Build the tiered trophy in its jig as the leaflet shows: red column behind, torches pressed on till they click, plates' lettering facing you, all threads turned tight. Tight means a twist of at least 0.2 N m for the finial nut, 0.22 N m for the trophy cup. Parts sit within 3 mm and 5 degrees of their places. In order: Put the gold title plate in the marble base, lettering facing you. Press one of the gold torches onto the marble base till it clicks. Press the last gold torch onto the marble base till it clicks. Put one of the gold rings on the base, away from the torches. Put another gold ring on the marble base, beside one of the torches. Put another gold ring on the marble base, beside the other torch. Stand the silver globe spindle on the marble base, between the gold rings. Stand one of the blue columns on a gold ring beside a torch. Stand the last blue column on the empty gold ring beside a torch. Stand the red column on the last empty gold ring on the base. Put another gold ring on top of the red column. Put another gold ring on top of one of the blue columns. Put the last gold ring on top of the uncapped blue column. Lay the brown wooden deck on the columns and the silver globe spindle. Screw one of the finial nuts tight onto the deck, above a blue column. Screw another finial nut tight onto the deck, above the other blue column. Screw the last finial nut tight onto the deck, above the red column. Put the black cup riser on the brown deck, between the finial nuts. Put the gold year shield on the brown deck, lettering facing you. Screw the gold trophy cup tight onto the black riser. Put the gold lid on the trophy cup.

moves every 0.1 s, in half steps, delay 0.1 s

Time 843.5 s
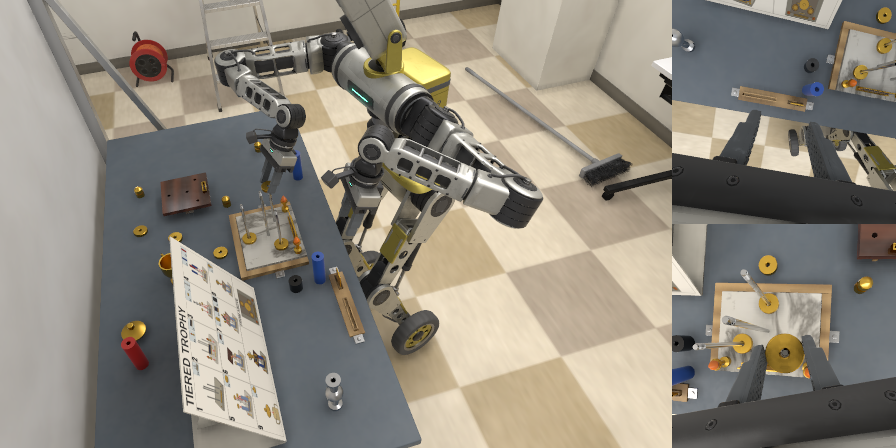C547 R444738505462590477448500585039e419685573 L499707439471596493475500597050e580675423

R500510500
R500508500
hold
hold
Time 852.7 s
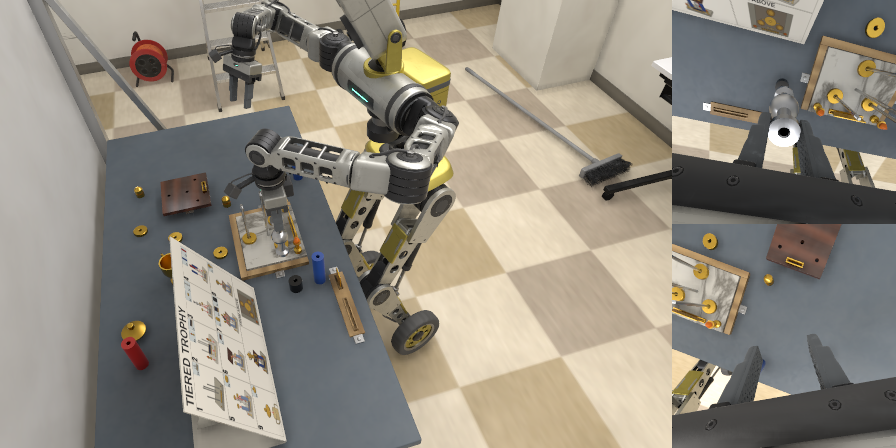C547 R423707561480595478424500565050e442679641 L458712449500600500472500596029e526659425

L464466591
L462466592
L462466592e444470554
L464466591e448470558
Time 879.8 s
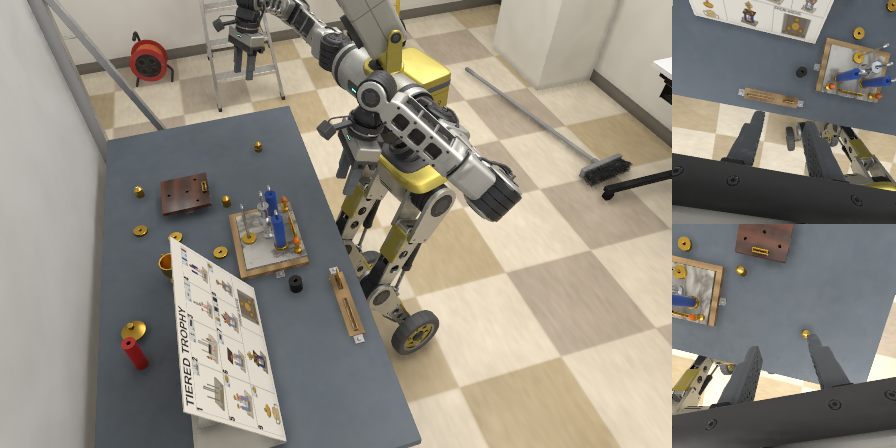C547 R424697583478596481433500574050e458681652 L499678440471595493474500597042e569667420

L501500497
L500500500
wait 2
B500500505
B500500514
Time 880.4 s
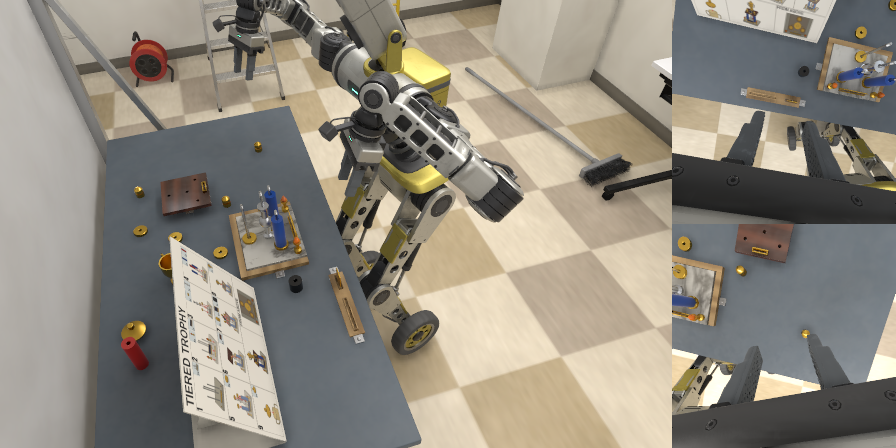C547 R424697583478596481433500574050e458680652 L499678440471595492474500597042e569668420

B500500524
R501500497 B500500533
L502500499 B500500542
R499500498 B501500550
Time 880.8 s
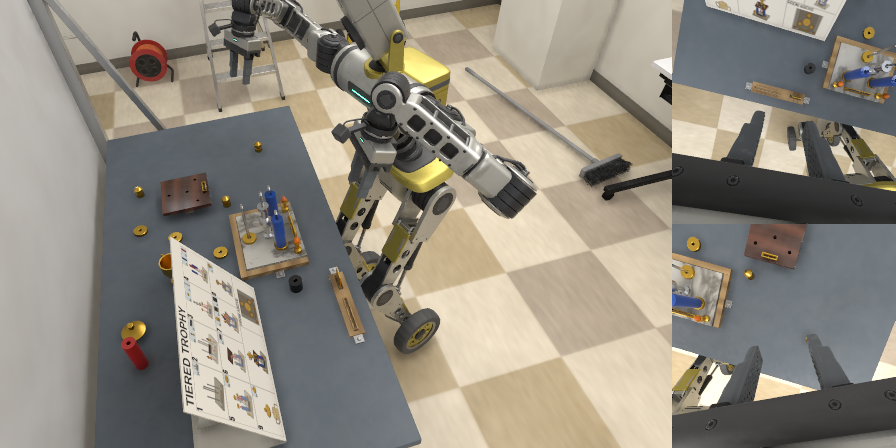C547 R421697575479596479428500570050e451680646 L506678438472595490468500595042e577667423

B501500557
B500500563
L502500499 B500500569
R502498499 B500500574
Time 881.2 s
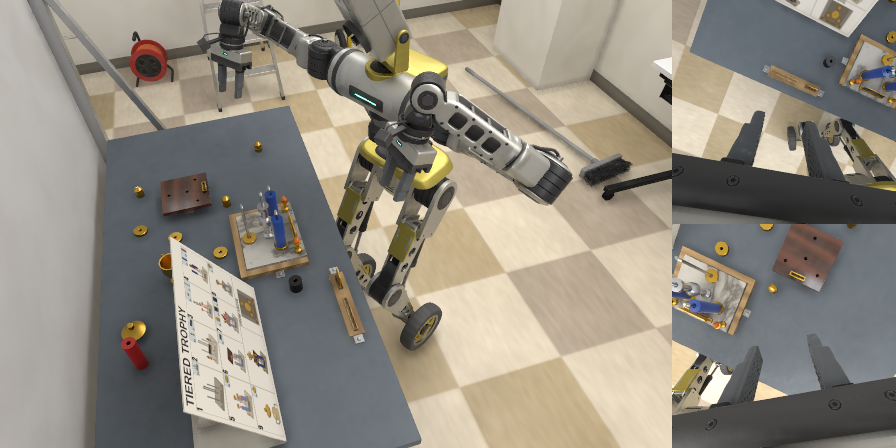C547 R417697555483596476418500557050e434680631 L525678435474595486452500588042e597668432

B500500577
B501500579
B501500579
R500500500500498500500 B500500579
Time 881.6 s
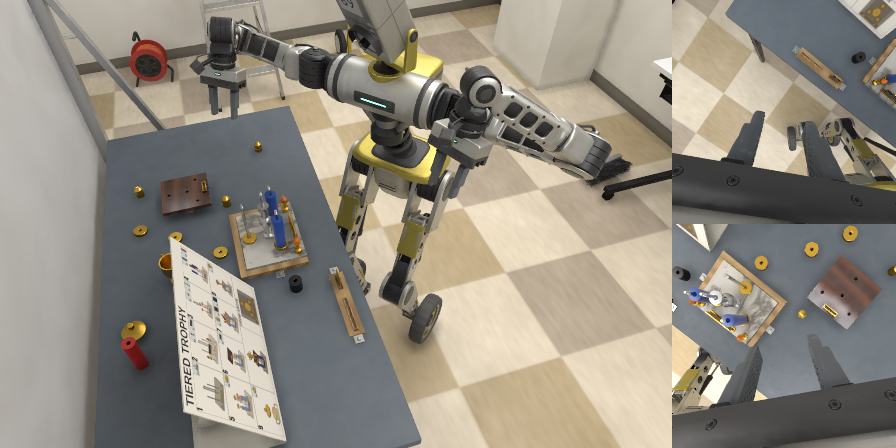C547 R419697525490596472406500533050e413680598 L554678436479595479431500572042e627668456

R500500500 B500500578
L501500502 B500500575
B501500570
B501500565
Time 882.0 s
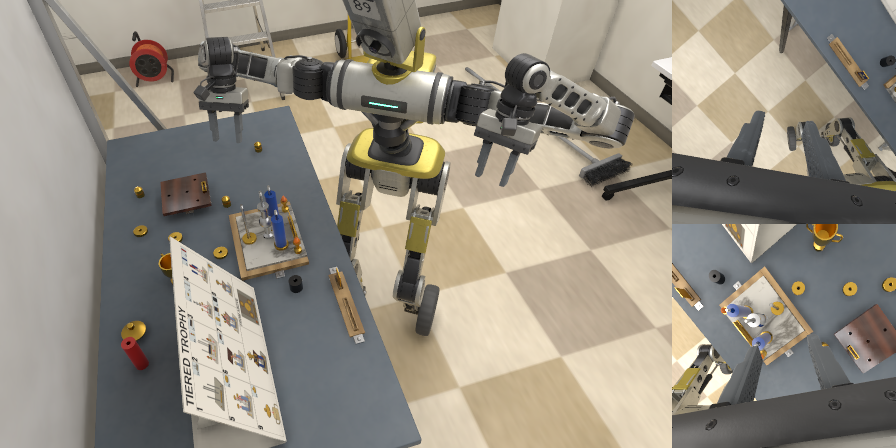C547 R425697502496596471401500512050e406680576 L576678443483595475417500556042e642668474

B500500559
B500500552
R499500503 L500500500 B500500544
B500500535
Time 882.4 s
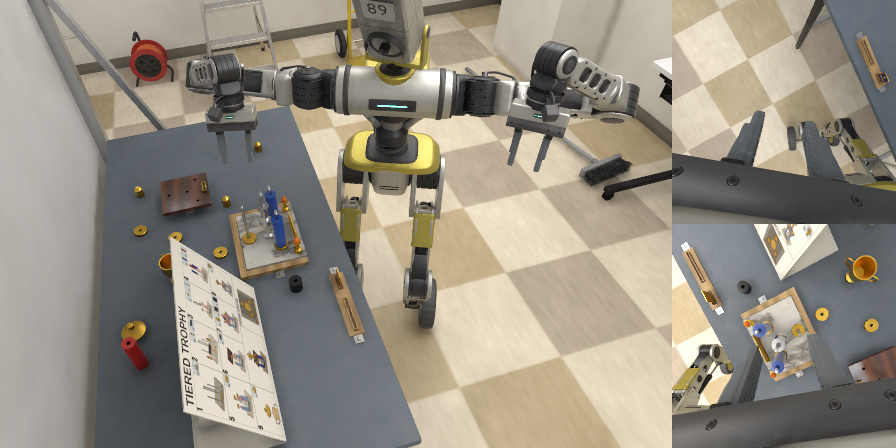C547 R436697481502596471400500492050e402680548 L596678454489595472408500539042e654668499

L497500499 B500500526
Le499492503 B500500517
R498500501500502500500 L497500499
hold
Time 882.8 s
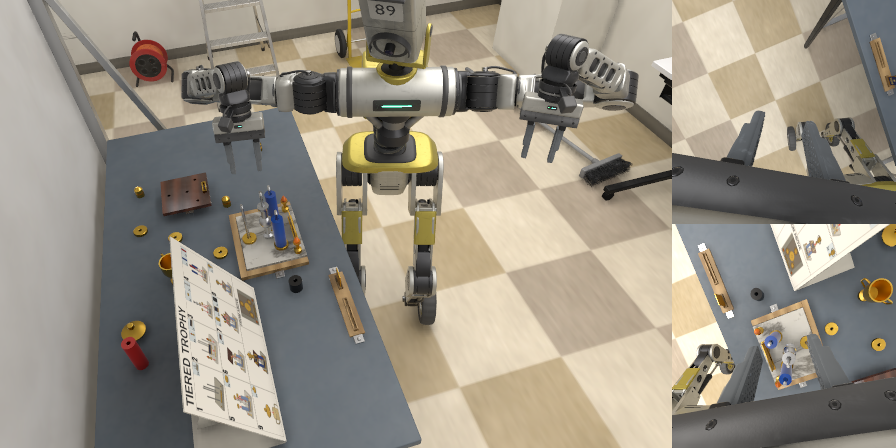C547 R441697475504596471401500485050e402680541 L601678458491595472405500532042e656667506

hold
hold
hold
R500502500 L500502500
R500512500e500512500 L500512500e500512500
